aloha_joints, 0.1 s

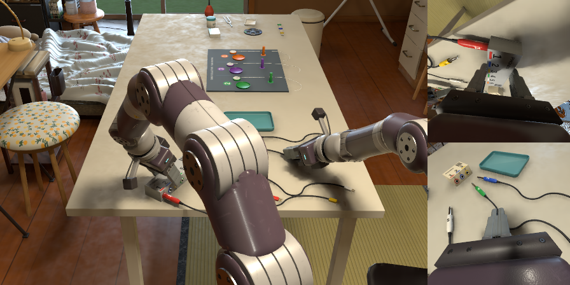R joints -23 78 -4 57 103 22 61, 687 162 781, 55 63 -55, 75 -66 0, 2. L joints 41 38 29 69 45 39 -100, 514 454 796, 45 -20 -87, 41 91 0, 50. Torso joints 590. Camera -361 181 1500, 82 15 -56, 18 -98 0
[0.722, 0.668, 0.513, 1.209, 0.793, 0.684, -1.752, 0.53, -0.397, 1.359, -0.066, 0.994, 1.796, 0.381, 1.072, 0.02, 0.590]

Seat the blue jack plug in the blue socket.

[0.720, 0.669, 0.516, 1.210, 0.794, 0.676, -1.756, 0.42, -0.417, 1.187, 0.093, 1.138, 2.178, 0.391, 0.709, 0.00, 0.590]
